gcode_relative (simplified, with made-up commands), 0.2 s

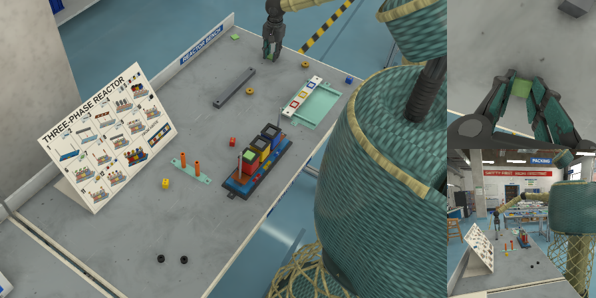R 786 -529 21, 0 0 -100, 97 23 0, 29. Base. Camera -100 744 1253, 43 -47 -77, -74 -68 0

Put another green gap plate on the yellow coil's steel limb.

G91 G1 X-4.8 Y13.5 Z18.0 A0.1 B0.1 C-0.5 S15.4
